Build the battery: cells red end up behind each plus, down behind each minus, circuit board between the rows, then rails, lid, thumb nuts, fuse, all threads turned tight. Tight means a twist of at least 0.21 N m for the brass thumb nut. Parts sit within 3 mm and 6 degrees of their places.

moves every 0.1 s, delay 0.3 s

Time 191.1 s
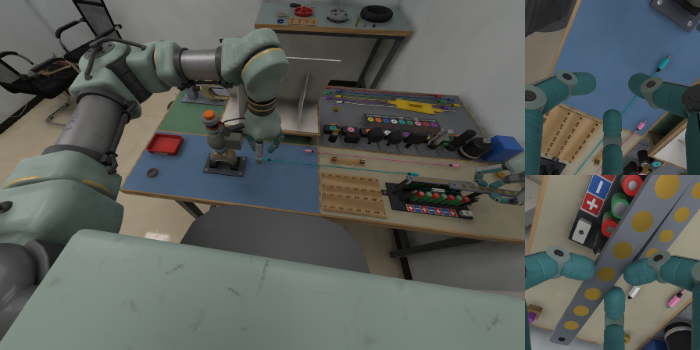C559 R675621309500600500519500598023t500476632i515510631m487510631e644549246 L500597327500600500421500562033t500524646i521488646m478487647e430546333

hold
hold
R484498500500499500500
R470500502500498500500
R454503504500497500500
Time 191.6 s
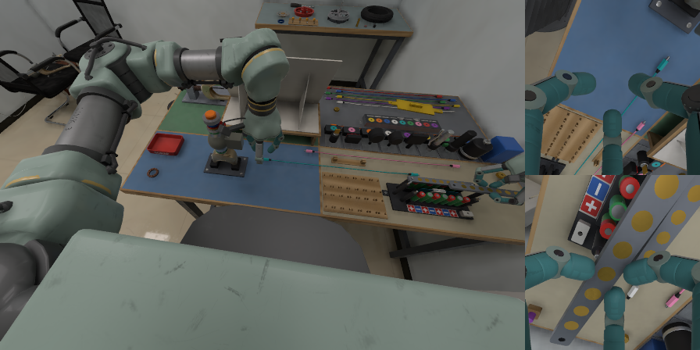C559 R676621309500600500519500598023t500476632i515510631m487510631e644549246 L501597327500600500421500562033t500524646i521488646m478487647e431546333

R448507504500497500500
R453510503500497500500
R466511501
R482508501
R493505500
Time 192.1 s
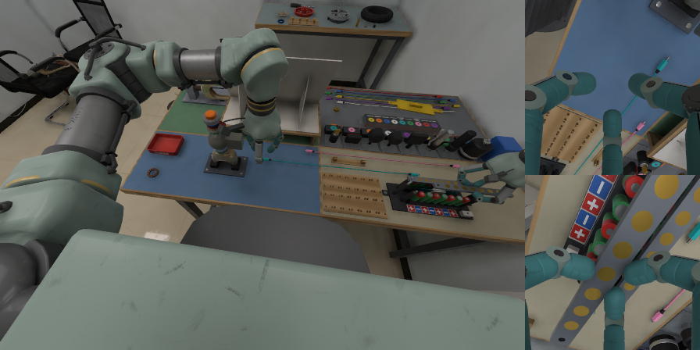C559 R660623310500600500515500599023t500476632i515510631m487510631e645550242 L501597327500600500421500562033t500524646i521488646m478487647e431546333

hold
hold
hold
hold
hold
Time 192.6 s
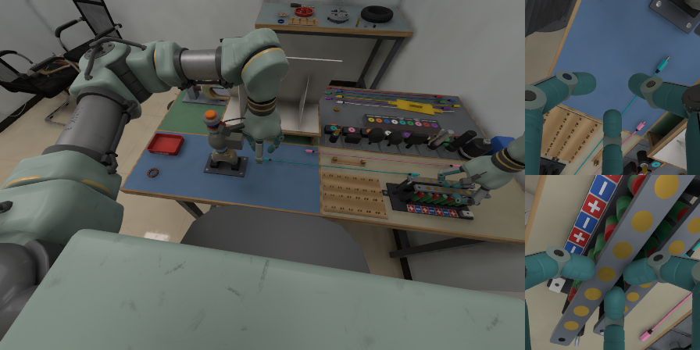C559 R654627311500600500514500599023t500476632i515510631m487510631e645551242 L501597327500600500421500562033t500524646i521488646m478487647e431546333

R500501498501499501500
R502504497
R504506497
R504507497500500502500
R502507498
R501506498
R499504499
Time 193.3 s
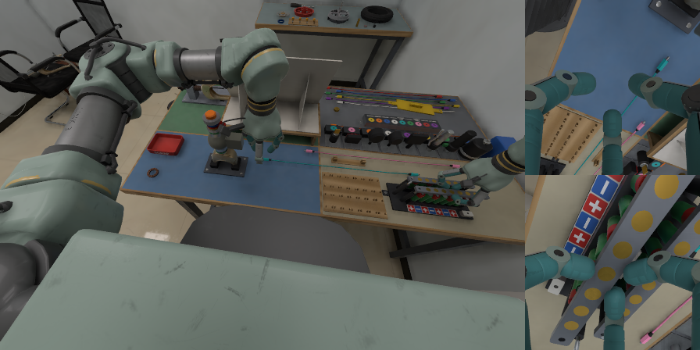C559 R655629310499600500514500599023t500476632i515510631m487510631e645552242 L501597327500600500421500562033t500524646i521488646m478487647e431546333

R499502499
R499503499
R499504499
R499504499
R499503499t500507497i496497497m504496496
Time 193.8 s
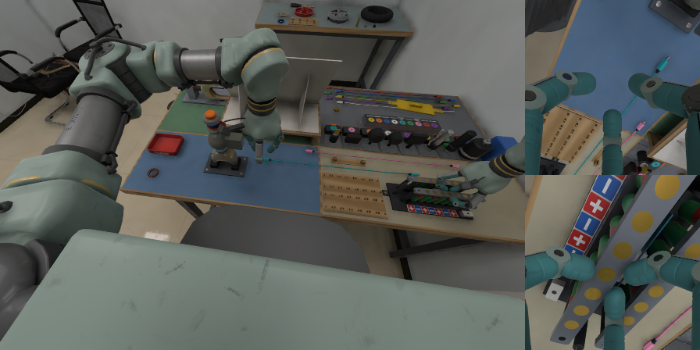C559 R656631310497600500514500599023t500476632i515510631m487510631e645552243 L501597327500600500421500562033t500524646i521488646m478487647e431546333

hold
hold
R498499499
hold
hold
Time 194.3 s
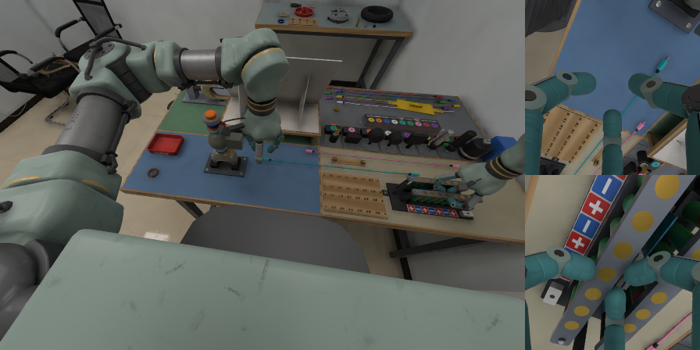C559 R656634310497600500514500599022t500476632i514510630m488510631e645553243 L501597327500600500421500562033t500524646i521488646m478487647e431546333

hold
Rt500505498i499497499m502496498
Rt500502499i503499501m497499500
Rt500498500i508502502m491502502
Rt500497501i510503503m489503503
Rt500496501i510503503m488503503
Rt500497500
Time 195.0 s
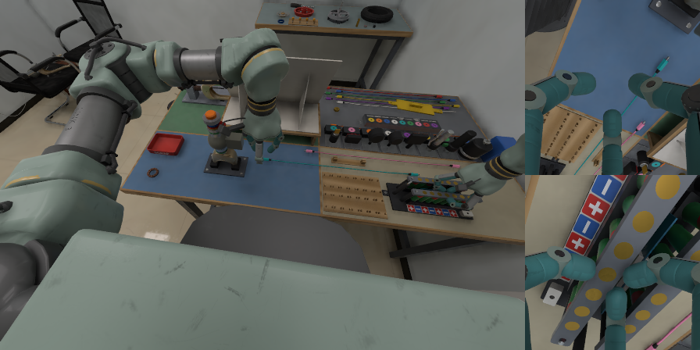C559 R656634310497600500514500599022t500476632i514511630m488510630e645553243 L501597327500600500421500562033t500524646i521488646m478487647e431546333

Rt500499500i502501500m497501500
hold
Rm501500500
R499498499m501500500
hold
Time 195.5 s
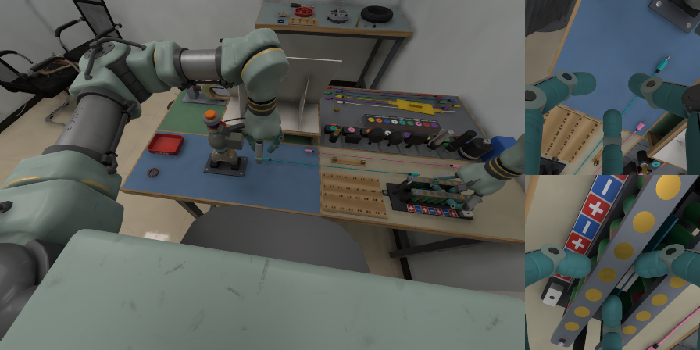C559 R656634310497600500514500599039t500473633i524514632m476514633e645553243 L501597327500600500421500562033t500524646i521488646m478487647e431546333

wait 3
R499496499
R499493499
R499485498
R498475497
R497467488
R495464475
R492468458
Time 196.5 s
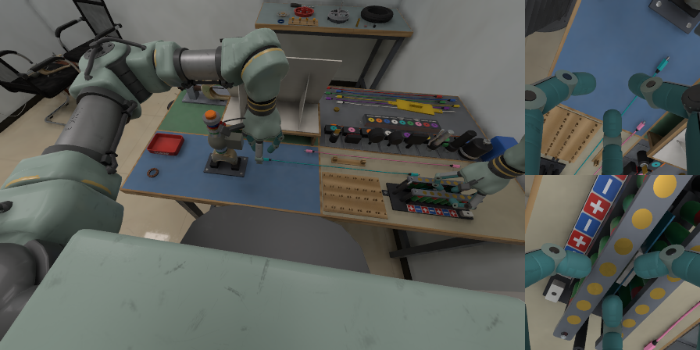C559 R656630310497600500514500599039t500473633i524514632m476514633e645552242 L501597327500600500421500562033t500524646i521488646m478487647e431546333

R490474443500500499500
R488479434
R487481430
R487481430e489499433 Le501500501
R487482429499499500500e485499433
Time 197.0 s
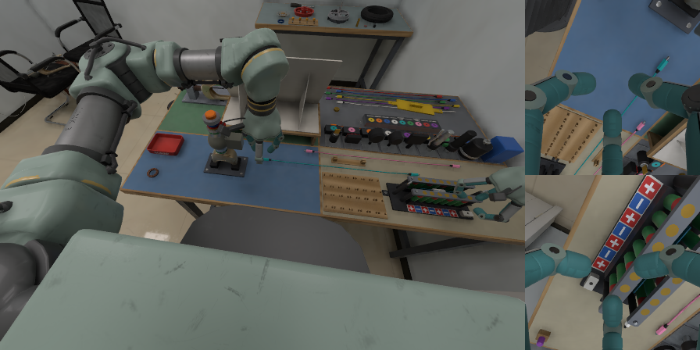C559 R653617291499600501514499599039t500473633i524514632m476514633e646548220 L501597327500600500421500562033t500524646i521488646m478487647e431546333

R487482429499500499500e479500434
R487482429e472496434
R488483433t500502499i498499499m502499499e470495440
R489485440t500504498i495497498m505497497
R491488455t500501499i498499499m502499499
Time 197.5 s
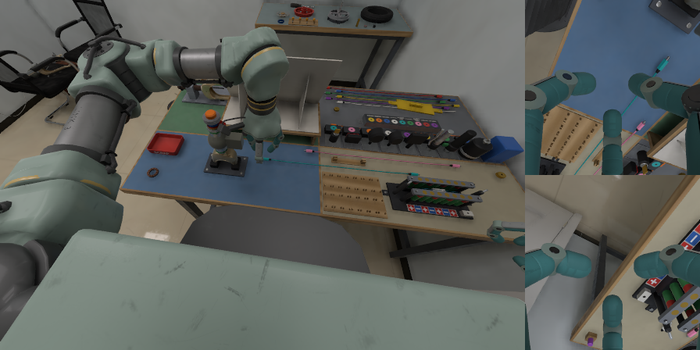C559 R647609258500600501513499599039t500473633i524514632m476514633e638546188 L501596327500600500421500562033t500524646i521488646m478487647e431546333

R494492471t500500501i500500501m500500501
R497495486t500499501
hold
R499498498
hold
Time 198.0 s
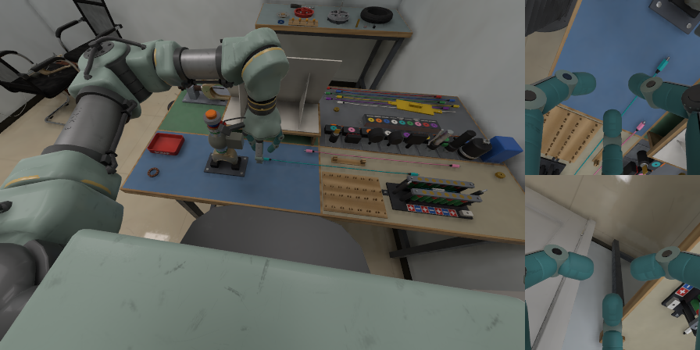C559 R644604240500600500513500599034t500474633i522513632m479512632e627544171 L501596328500600500421500562033t500524646i521488646m478487647e432546334

hold
hold
B499499502
B498497506
B495493513
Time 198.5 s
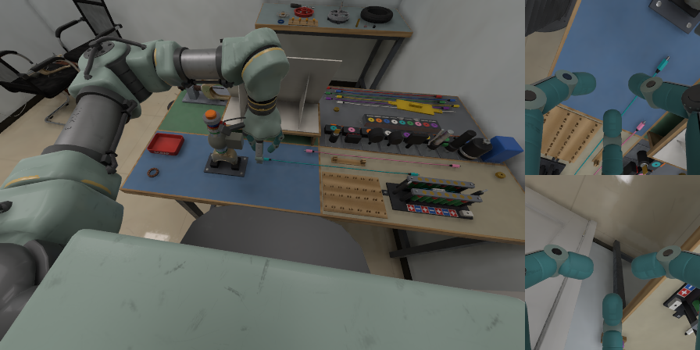C559 R644604239500600500513500599035t500474633i522513633m478513633e627544171 L501596328500600500421500562033t500524646i521488646m478487647e431546333

B493488520
B490483528
B488479535
B485475541
B483472547
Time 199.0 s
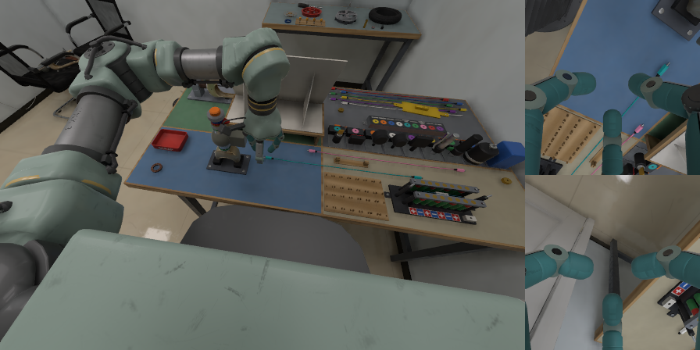C559 R644604239500600500513500599035t500474633i522513633m478513633e626543170 L501597327500600500421500562033t500524646i521488646m478487647e433546334

B481468553
B480464559
B478461564
B477458569
B476456573
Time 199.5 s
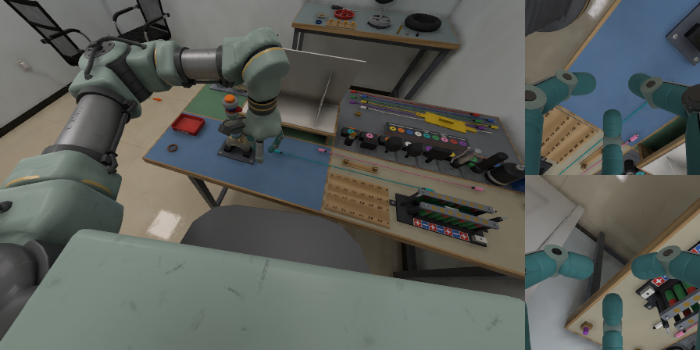C559 R644604239500600500513500599035t500474633i522513633m478513633e624544169 L501596327500600500421500562033t500524646i521488646m478487647e433546336

B475453577
B473451581
B472449584
B472448585
B472447586
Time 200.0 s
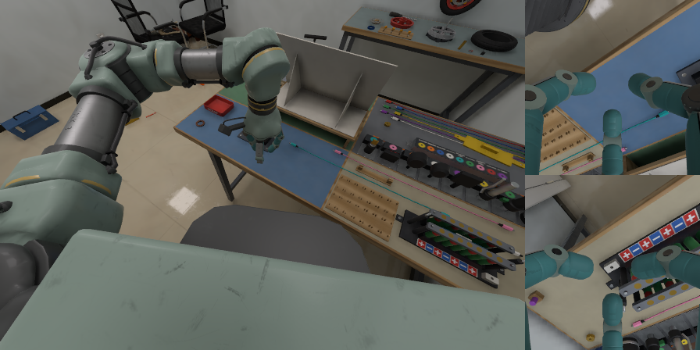C559 R644604239500600500514500599035t500474633i522513633m478513633e627544171 L501596328500600500421500562033t500524646i521488646m478487647e432546333

B471447588
B471446589
B471446588
B472446587
B472448586
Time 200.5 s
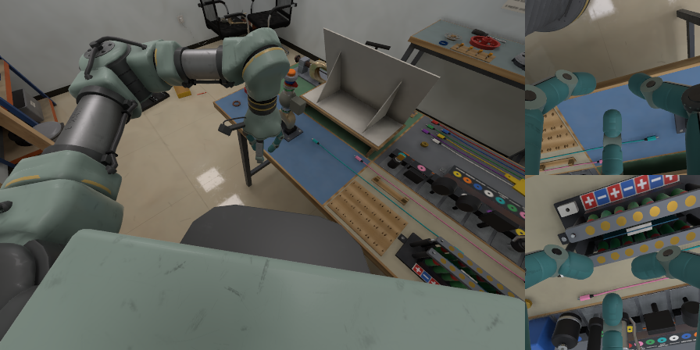C559 R644604240500600500514500599035t500474633i522513633m478513633e627544171 L501596328500600500421500562033t500524646i521488646m478487647e432546334

R499499500 B472449584
B473451581
B474452578
B475455574
B476457570
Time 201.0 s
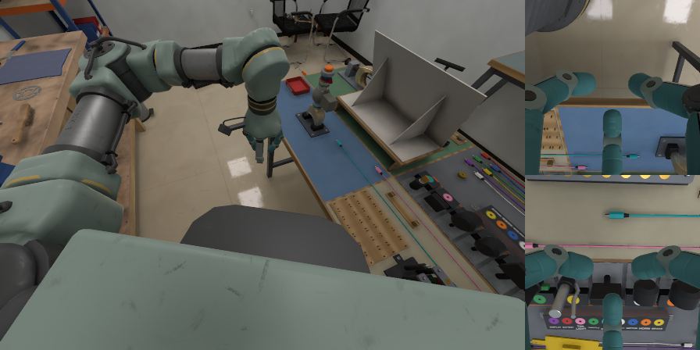C559 R644604240500600500514500599035t500474633i522513633m478513633e627544172 L501596328500600500421500562033t500524646i521488646m478487647e431546334

B478460566
B480463561
B481467555
B483471549
B485475543
